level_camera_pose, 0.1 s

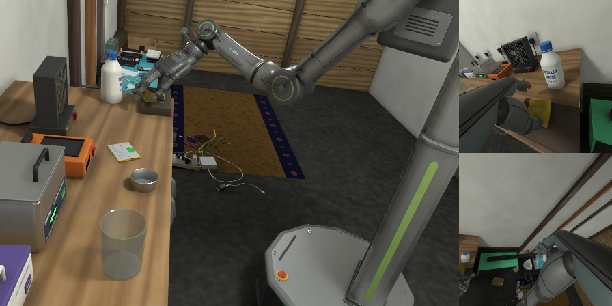R 53 -361 1466, 0 100 0, -87 0 50, 114, tips 18 -13 147, 25 124 148, 5 125 149, -15 125 145, -33 123 122. L -145 515 1227, -21 97 11, 67 7 74, 89, tips 18 -47 148, 28 -150 135, 5 -156 141, -15 -67 146, -34 -123 122. Camera 1365, 8 50 86, 99 -17 0
R513410616500600500413500550114t500500500i500500500m500500500r500500500l500500500 L464629557479597511567507574089t500500500i500500500m500500500r500500500l500500500

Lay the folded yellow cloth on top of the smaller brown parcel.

R513410617 L464630556479597511567506574089i500499500
